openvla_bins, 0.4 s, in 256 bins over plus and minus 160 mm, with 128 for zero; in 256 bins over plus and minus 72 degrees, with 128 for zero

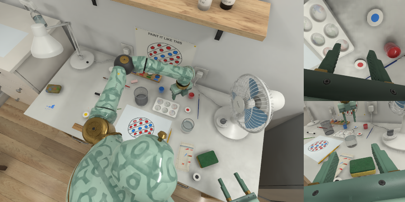R 322 326 710, -29 -76 59, 96 -26 13, 64. L 155 -29 991, -2 46 89, 91 -36 21, 52. Base. Camera 1700, 1 -46 -89

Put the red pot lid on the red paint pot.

128 128 128 128 128 128 149 173 174 126 129 127 127 120 128 128 128
